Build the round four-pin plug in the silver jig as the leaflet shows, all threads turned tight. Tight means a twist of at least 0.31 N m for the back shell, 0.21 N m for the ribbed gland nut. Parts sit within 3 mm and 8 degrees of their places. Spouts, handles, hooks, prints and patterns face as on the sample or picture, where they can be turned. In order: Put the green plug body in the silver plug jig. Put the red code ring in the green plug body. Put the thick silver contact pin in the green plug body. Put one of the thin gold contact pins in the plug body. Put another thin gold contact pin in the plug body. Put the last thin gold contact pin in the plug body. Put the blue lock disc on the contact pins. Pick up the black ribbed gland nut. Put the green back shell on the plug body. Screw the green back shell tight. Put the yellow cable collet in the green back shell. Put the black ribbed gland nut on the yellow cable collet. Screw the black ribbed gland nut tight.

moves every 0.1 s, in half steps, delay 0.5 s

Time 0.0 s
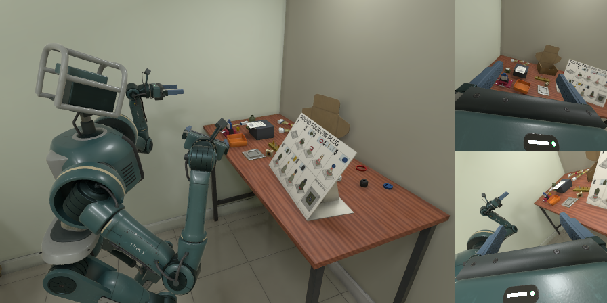C527 R478592452498515599592539496110e465652370 L439586577592508538538498408110e384655570

hold
R500498500 L500498500
R500490500e500490500 L500490500e500490500
R500478500e500478500 L500478500e500478500
R500468500e499468499 L500468500e500468497
R500460500e500460500 L500460500e500460500
R500452500e504452501 L500450500e500450506
R500448500e506450500 L500448500e499446507
R500450500e503452500 L500452500e499450504
R500456500e500456500 L500456500e500456500
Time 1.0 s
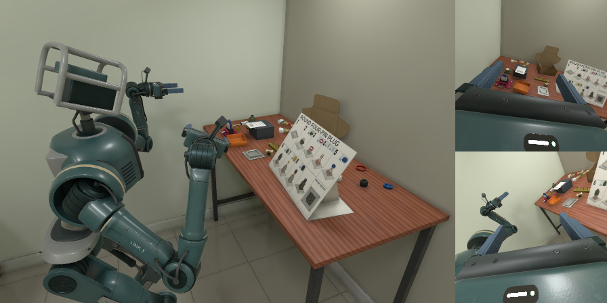C527 R478589452498515599592539496110e465647371 L439582577592508538538498408110e384650571

R500458500e500458500 L500458500e500458500
R500462500e500462500 L500460500e501462499
R500460500e500460500 L500460500e500460500
R500460500e500460500 L500460500e500460500
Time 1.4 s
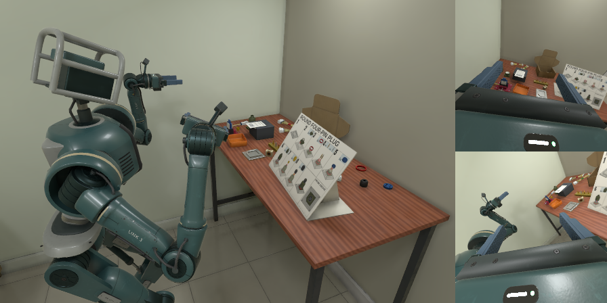C527 R478578452498515599592539496110e466637371 L439572577592508538538498408110e383639572

R500460500e500462500 L500462500e499462499
R500460500e500460500 L500460500e500460500
R500460500e500460500 L500460500e501460499
R500460500e500460500 L500460500e500460500
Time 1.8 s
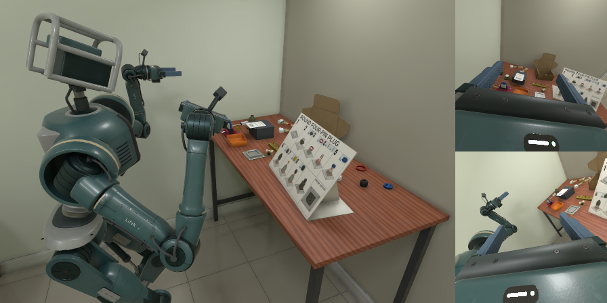C527 R478570452498515599592539496110e466628371 L439563577592508538538498408110e383631572

R500462500e499462499 L500462500e500462497
R500460500e500460500 L500458500e500458500
R500460500e500460500 L500458500e500458500
R500458500e500460500 L500460500e500460500
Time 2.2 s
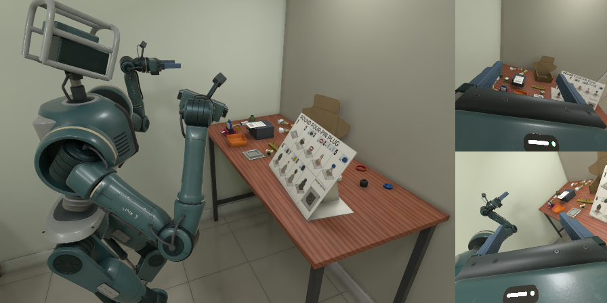C527 R478561452498515599592539496110e466619371 L439554577592508538538498408110e383622572

R500460500e500460500 L500462500e500462497
R500460500e500460500 L500460500e501460499
R500460500e500460500 L500460500e500460500
R500464500e497464500 L500464500e500466497
